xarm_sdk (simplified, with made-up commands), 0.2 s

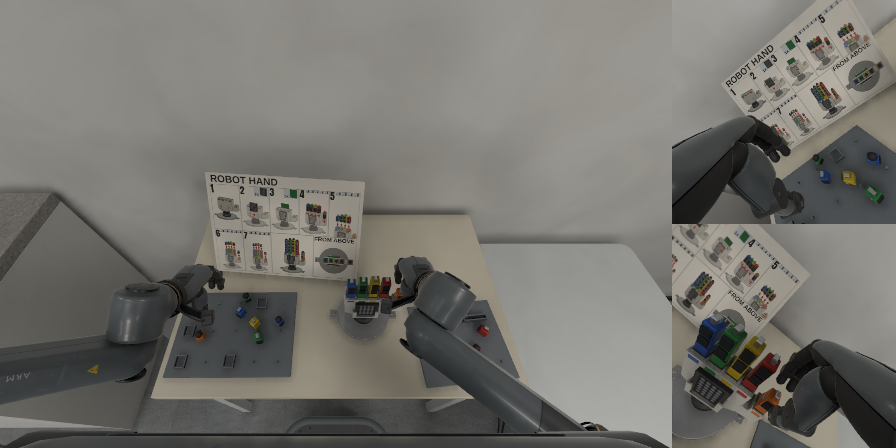R 421 -156 166, 1 -1 -100, 100 1 1, 30, tips 16 24 124, 26 70 125, 6 70 125, -13 42 58. L 394 276 177, -1 0 -100, -100 0 1, 51, tips 16 -12 124, 26 -78 125, 6 -80 125, -13 -40 67. Base. Head 0 53. Camera 125 0 800, 61 0 -79, 0 -100 0
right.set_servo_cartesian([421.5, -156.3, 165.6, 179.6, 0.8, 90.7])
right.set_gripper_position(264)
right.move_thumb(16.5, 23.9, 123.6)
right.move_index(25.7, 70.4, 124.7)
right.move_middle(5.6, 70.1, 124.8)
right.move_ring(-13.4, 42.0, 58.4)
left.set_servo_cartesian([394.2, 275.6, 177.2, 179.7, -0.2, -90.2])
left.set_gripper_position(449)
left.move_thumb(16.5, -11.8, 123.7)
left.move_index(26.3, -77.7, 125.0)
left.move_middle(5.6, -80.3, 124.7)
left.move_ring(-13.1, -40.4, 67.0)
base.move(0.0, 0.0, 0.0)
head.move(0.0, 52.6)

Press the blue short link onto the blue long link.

right.set_servo_cartesian([417.6, -195.5, 179.7, 179.7, 0.9, 90.6])
right.set_gripper_position(297)
right.move_thumb(16.5, 21.6, 123.6)
right.move_index(25.8, 72.0, 124.7)
right.move_middle(5.6, 72.2, 124.7)
right.move_ring(-13.5, 41.2, 63.4)
left.set_servo_cartesian([394.0, 275.5, 177.4, 179.7, -0.2, -90.2])
left.set_gripper_position(321)
left.move_thumb(16.6, -21.1, 123.7)
left.move_index(26.0, -73.5, 125.0)
left.move_middle(5.6, -72.4, 124.7)
left.move_ring(-13.2, -40.4, 67.1)
base.move(0.1, 0.0, 0.0)
